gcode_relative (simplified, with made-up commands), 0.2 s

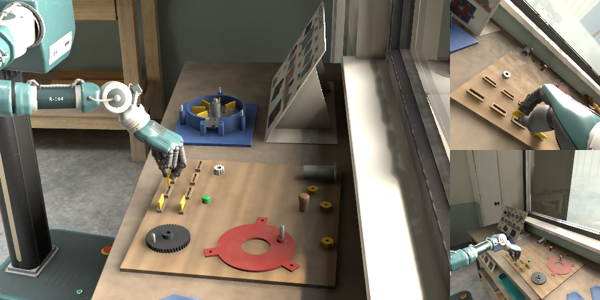R 546 -332 58, 2 -1 -100, 99 12 2, 0, tips 15 40 125, 24 54 126, 6 55 125, -10 42 56, -22 41 51. Base. Camera 1097 -1705 906, -25 84 -47, 96 27 -3

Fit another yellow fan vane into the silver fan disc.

G91 G1 X0.4 Y38.0 Z9.3 A-0.8 B-2.6 C0.7 S0.0
